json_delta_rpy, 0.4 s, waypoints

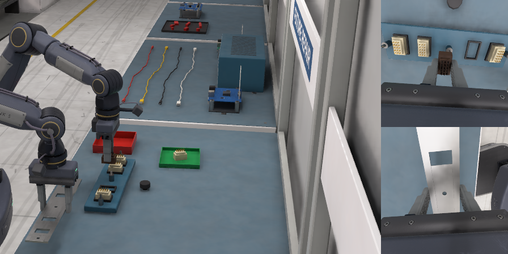R 342 -297 90, 0 0 -100, -98 21 0, 53. L 477 -16 98, 0 0 -100, -21 -98 0, 23. Camera 470 -1727 886, 13 92 -38, 99 -13 3

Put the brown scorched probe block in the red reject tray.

{"right": {"position": {"x": 0.0, "y": -0.3, "z": 0.4}, "rotation": {"roll": -0.1, "pitch": 0.0, "yaw": 0.0}, "grip": 0.40}, "left": {"position": {"x": 12.5, "y": 146.2, "z": -0.7}, "rotation": {"roll": 0.1, "pitch": 0.0, "yaw": 0.0}, "grip": 0.00}}
